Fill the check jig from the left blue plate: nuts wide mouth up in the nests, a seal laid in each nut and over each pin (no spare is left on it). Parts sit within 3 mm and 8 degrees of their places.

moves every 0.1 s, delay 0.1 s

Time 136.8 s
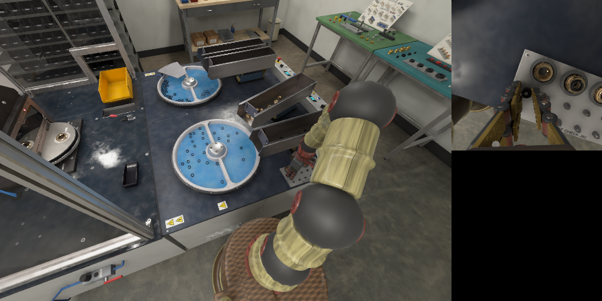C554 R588721367500600500574500567016e565562318

R497493529
R498501526500500500500
R499504515
hold
R499499498
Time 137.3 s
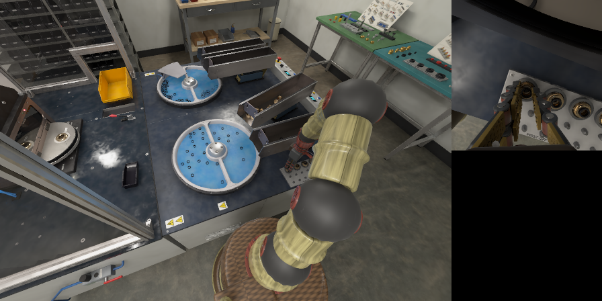C554 R588719378500600499574501567016e564564322

hold
hold
R500500500
hold
R500500499500502500500
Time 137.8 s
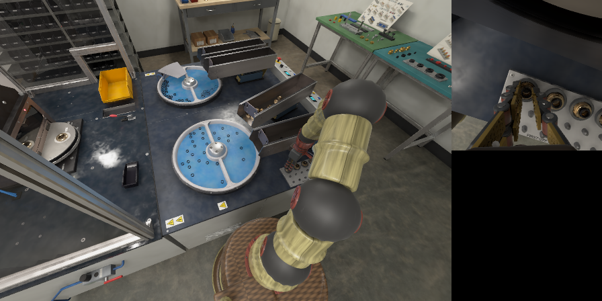C554 R588720378500600500574500567016e564564323

R499500498500504500500
R499500498500506500500
R500499499500507499500
R500500499500508499500
R499500499500508500500
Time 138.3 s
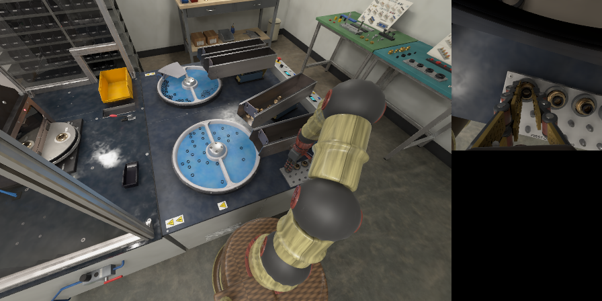C554 R588720378500600500580500559016e564564323

R499501499500507500500
R500501499500506500500
R500500499500504500500
R500499499
R499499499501501500500
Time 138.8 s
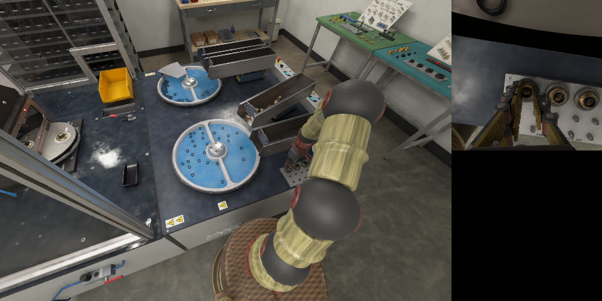C554 R588720378500600499586500551016e564565324

hold
hold
R500499499500500500510
R500499499500500500506
hold
R499499499
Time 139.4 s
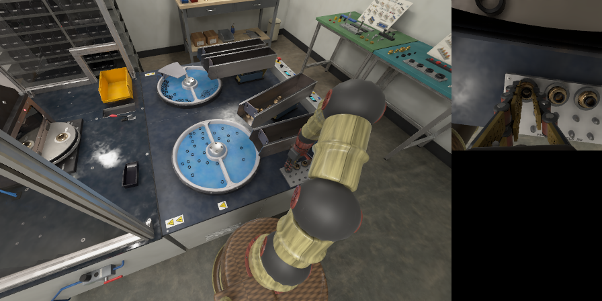C554 R588720378500600500587500550017e564564323

hold
R499496499
R500493499
hold
R499497498
